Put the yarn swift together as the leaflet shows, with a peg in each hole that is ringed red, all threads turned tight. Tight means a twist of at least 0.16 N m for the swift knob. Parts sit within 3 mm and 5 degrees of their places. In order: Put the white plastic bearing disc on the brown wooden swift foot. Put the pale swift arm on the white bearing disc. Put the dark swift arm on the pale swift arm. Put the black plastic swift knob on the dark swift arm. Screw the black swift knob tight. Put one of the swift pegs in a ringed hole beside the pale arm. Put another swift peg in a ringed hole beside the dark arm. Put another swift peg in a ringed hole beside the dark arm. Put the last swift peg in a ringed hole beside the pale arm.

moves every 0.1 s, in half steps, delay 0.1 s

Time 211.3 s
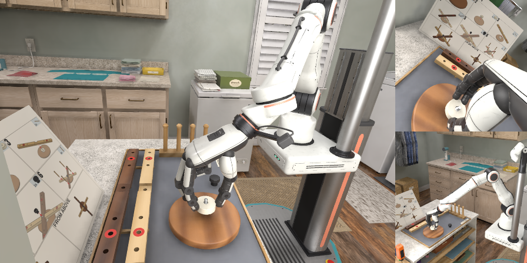C523 R506599365496600497401496487040t521525677i535586679m509586678r486561579l469560572e588484453

R503516501
R503504501
Rt502530494i497486495m499486494
Rt503533493i497485495m499484493
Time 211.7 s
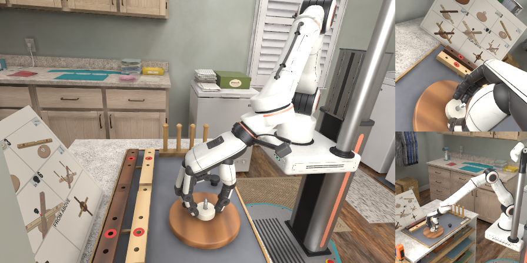C523 R507602365496600497401496488040t521525677i534586678m509587678r486561579l469560572e588484453

R501498502t503536491i497483494m499483492
Rt503529494i498486495m499486494
Rt501510499i499496499m500495499
R504496502t500499500i500501500m500501500
R506496501t500499500i499502500m500501500
R507494503t500498500i500502500m500501500
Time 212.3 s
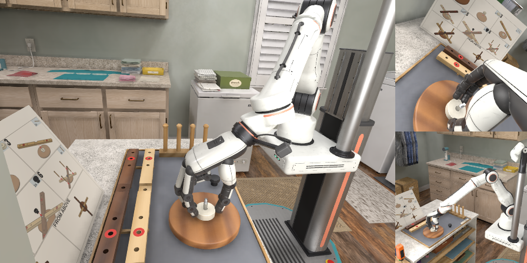C523 R507602366496600497401496487043t521524677i534588679m510589679r486561579l469560572e588484453

R507488503t500498500i499502500m500501500
R507480503t500495500i500506500m500506499r500499502l500499502
R507466503t500493500i500518499m499515498l501497506
R504458502t501491500i500522499m499523498r500497508l500498504
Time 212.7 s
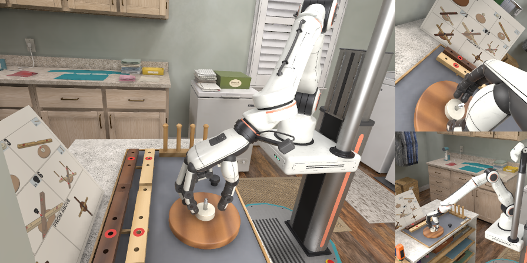C523 R508598365496600496401496487056t521519677i534597679m509597678r486560581l469559574e589483455

R502472503t501495499i500515499m500515499r500498505l501498507
R499490503t500500499m500506500r500496506l500500504
Rt500504500r500498505l500500504
Rt500505500l501500502
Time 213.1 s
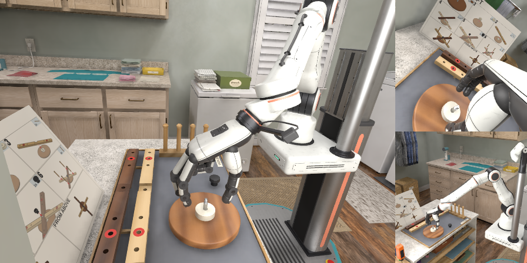C523 R508595365496600497401496487074t521516676i534611678m509612677r486556589l469557581e590482456

Rt500505500r500500503l501500502
Rr500501502
R502492503t500505500i500495500m500495500r500501503l501499502
R502480503t500510500i500490500m500490500
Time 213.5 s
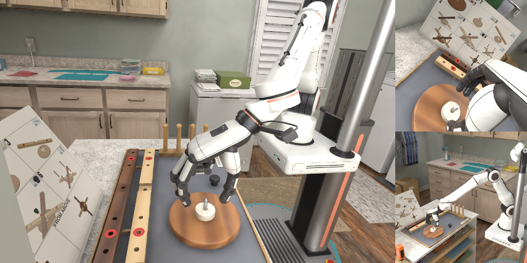C523 R508594366496600497401496487068t522522676i534611678m509611678r486557593l470557583e590482456

R497470507497500502500t500504500i500499500m500499500r500501501
R490468514491500508500t501514499i499495500m500495499r500501497l500500498
R479474526487500516500t500501500i500497500m500497500r499500500l500499500
R469484532481502522500t499502500i500496500r500500501
